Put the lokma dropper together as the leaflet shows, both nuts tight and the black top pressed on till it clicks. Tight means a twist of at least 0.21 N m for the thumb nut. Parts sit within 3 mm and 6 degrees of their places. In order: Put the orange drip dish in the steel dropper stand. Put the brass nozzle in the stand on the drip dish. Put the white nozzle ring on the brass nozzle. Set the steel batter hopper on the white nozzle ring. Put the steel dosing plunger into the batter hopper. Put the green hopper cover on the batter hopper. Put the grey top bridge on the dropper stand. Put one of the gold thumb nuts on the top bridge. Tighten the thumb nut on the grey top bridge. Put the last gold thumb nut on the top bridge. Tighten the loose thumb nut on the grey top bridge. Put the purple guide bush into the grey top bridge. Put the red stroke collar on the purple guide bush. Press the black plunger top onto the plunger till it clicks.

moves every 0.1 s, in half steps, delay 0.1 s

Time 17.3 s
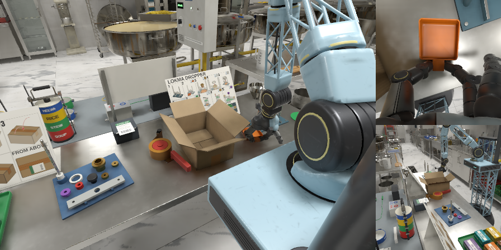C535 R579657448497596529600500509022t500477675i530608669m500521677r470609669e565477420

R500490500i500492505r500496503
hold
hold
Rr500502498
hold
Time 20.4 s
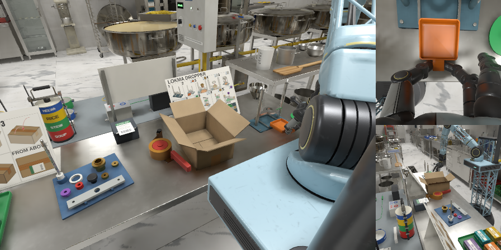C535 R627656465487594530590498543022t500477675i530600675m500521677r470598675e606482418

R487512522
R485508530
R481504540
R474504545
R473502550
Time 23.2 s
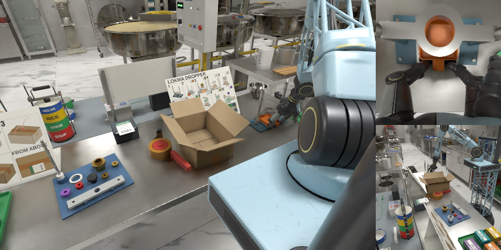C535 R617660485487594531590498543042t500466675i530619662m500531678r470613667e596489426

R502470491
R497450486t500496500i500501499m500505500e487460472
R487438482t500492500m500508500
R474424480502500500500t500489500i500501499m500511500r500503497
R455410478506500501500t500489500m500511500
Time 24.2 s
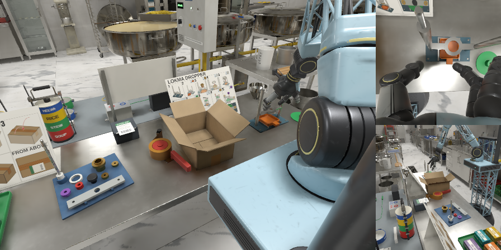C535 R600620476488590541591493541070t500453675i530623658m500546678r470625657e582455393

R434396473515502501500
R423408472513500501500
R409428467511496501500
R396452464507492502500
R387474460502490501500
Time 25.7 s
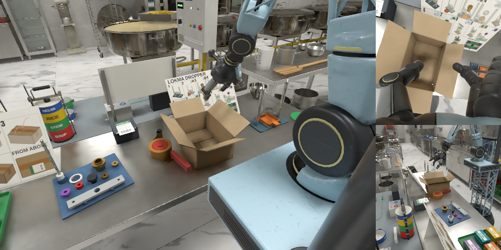C535 R520594448479586546580489558070t500452675i530623658m500546678r470625657e558439355

R414502470498490499500
R417502471498490499500
R416502469498490500500
R411502466498490500500
R400504463498488499500
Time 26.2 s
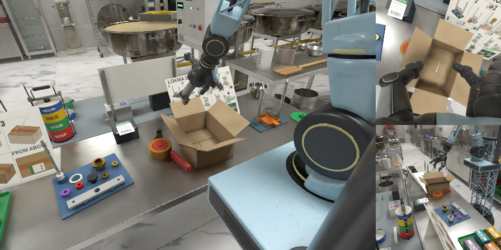C535 R498594440475587543575489565070t500452675i530623658m500546678r470625657e549440353

R392508463496490499500e449510502
R385514460496490499500e440514507
R380522457493490498500e436520516
R382530457493490498500e433526523
R385538458491492498500e429532528
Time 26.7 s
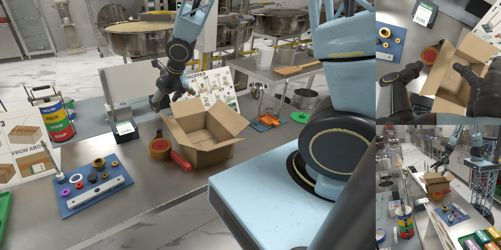C535 R467598430474589536568490572070t500452675i530623658m500546678r470625657e533445356

R387546460491494496500e423538531
R390554461491494496500
R392562463491494496500
R396566464491496496500
R398568463491496498500
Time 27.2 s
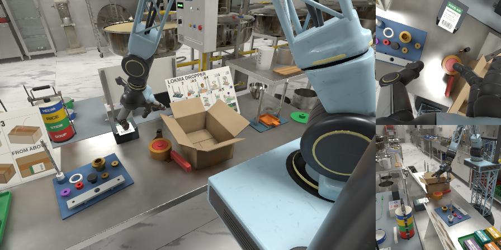C535 R440611421476593528564493576070t500452675i530623658m500546678r470625657e515454363

R398570463491496498500
R399570465491496498500e423568529
R403566466494496499500e430568525
R414560470494498501500
R433550477497498503500
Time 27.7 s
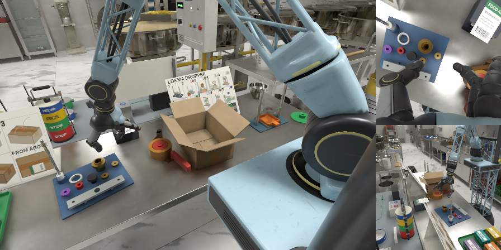C535 R410631410479596520562498579070t500452675i530623658m500546678r470625657e490475371

R454540489497498503500
R474530496
R488522501
R494516501
R498512500
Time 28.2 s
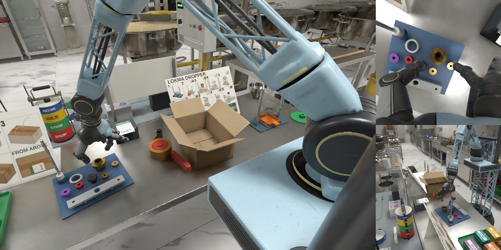C535 R401640408478596517561500579070t500452675i530623658m500546678r470625657e483483373

R499508502500502500500
hold
R500500500500500500500
hold
hold
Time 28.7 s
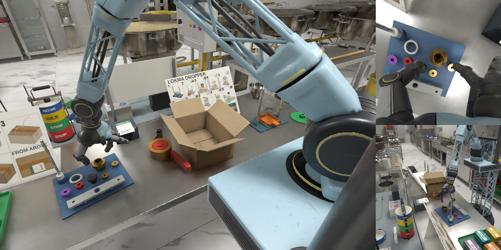C535 R400642409478596517562500579070t500452675i530623658m500546678r470625657e483484373

hold
R497518503
R494536508
R490544511
R490538509
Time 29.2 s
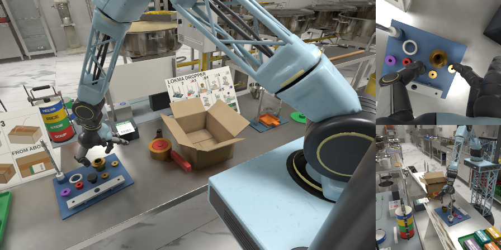C535 R400646409478596517561500579070t500452675i530623658m500546678r470625657e481487374

R493534506
R493528506
R497518505
hold
hold
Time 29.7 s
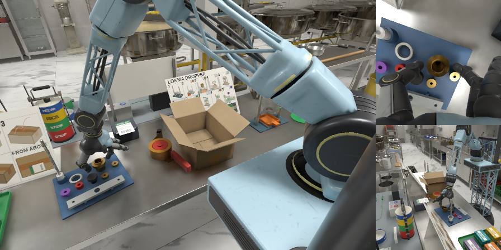C535 R398654411478596517562500579070t500452675i530623658m500546678r470625657e476493375

Rt500502500i500501499m500499500
Rt500505500m500495500
Rt500509500m500492500
Rt500511500m500489500
Rt500510500i500502498m500489500
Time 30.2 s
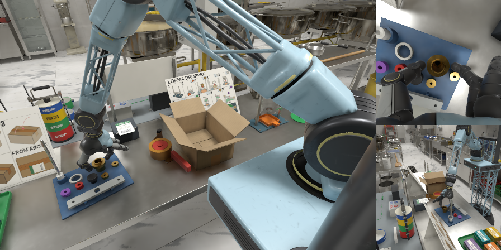C535 R398654411478596517562500579059t500458676i530623659m500541678r470625657e476493375

Rt500503500i500501499m500496500r500499501
Rt500506499i500498501m500491498r500494505
Rt500511497i500495504m500483495r500493506
R500498500t500512497i500493506m500482495r500492506
R500486500t500515497i500494504m500480495r500492506
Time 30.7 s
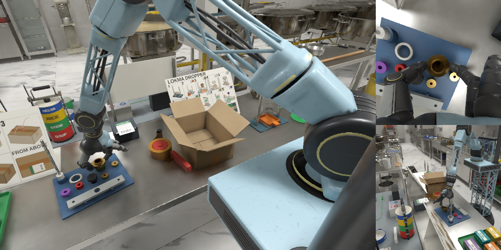C535 R398654411478596517562500579050t500462676i530614666m500535677r470618662e476493375

R500474500i500495503r500492506
R500470500i500496503r500492505
R502474500i500492505m500479495r500492505
R500482500i500493504r500492505
R500488502i500497501m500478494r500492505
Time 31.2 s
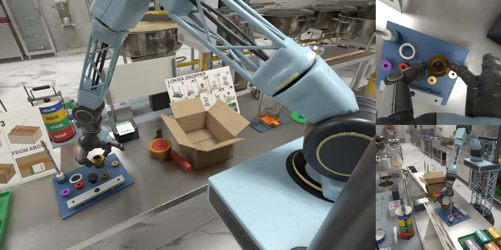C535 R398648411478596517562500579049t500463676i530604672m500536678r470606671e479490374

R500492502i500497501r500492505
Ri500495502r500494503e504500509
Ri500493503
Ri500494503
Ri500495502r500498501
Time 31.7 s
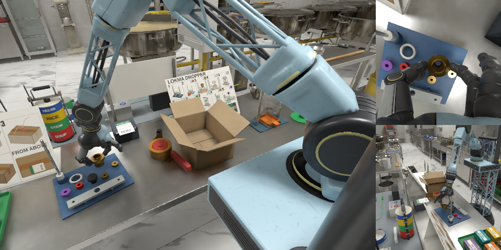C535 R398648411478596517562500579049t500463676i530597675m500536678r470597675e480489376

hold
R502494500
R509478504500502500500
R523458509500504500500
R546438518500510500500
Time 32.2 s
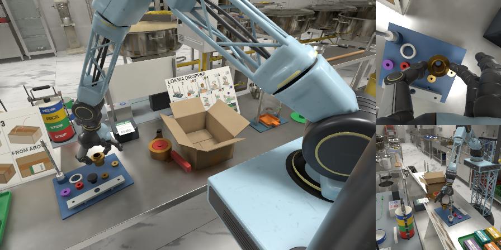C535 R400643412478596518563500578049t500463676i530594676m500536678r470596676e482486375

R566426527500516500500
R580414534500518500500
R590408538500520500500
R592406539500520498500
R590406540500520498500e586432489
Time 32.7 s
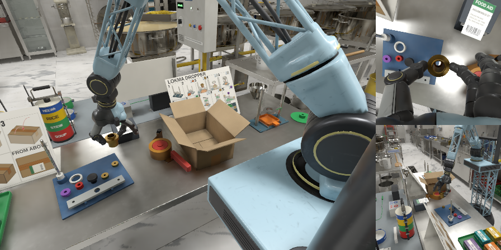C535 R421621420481596522575500567049t500463676i530594676m500536678r470596676e501466371

R590406540500522498500e587436487
R592408541501522498500e586440481
R597414544501522498500
R598420548500522498500
R602428553500522498500
